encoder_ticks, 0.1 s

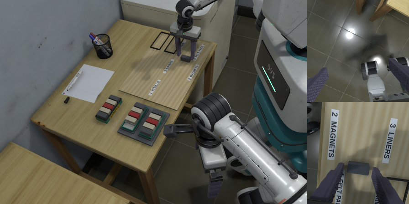R joints 102 101 -115 115 -98 79 -39, 301 -489 44, 0 0 -100, 81 -58 0, 59. L joints 127 49 -101 111 118 -98 61, 385 214 299, 0 0 -100, 0 -100 0, 128. Torso joints 306. Base. Camera 493 542 1036, 0 -62 -79, -99 13 -10
3211,3193,734,3356,935,2945,1605,59,3488,2611,903,3306,3392,931,2741,128,306,0,0,2048

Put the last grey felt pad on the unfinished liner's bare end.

3229,3185,695,3346,929,2925,1601,59,3488,2611,904,3306,3393,931,2741,128,305,0,0,2048
